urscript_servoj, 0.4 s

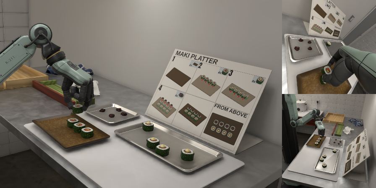R joints -17 -4 131 -25 -99 34, 459 46 91, 1 -1 -100, 88 -47 1, 17, tips 20 29 148, 21 78 150, 8 53 82, -13 49 73. Torso joints 683. Base. Camera 302 -1022 473, 32 90 -29, 95 -32 7
servoj([-0.2882, -0.0677, 2.2881, -0.4384, -1.7318, 0.5877])
rq_move(218)
set_thumb([0.020, 0.029, 0.148])
set_index([0.021, 0.078, 0.150])
set_middle([0.008, 0.053, 0.082])
set_ring([-0.013, 0.049, 0.073])
set_torso([0.683])
set_base([0.000, 0.000, 0.0000])

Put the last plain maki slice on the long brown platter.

servoj([-0.4024, -0.1365, 2.3177, -0.4772, -1.7438, 0.6852])
rq_move(251)
set_thumb([0.021, 0.033, 0.147])
set_index([0.021, 0.075, 0.149])
set_base([0.000, 0.000, -0.0003])
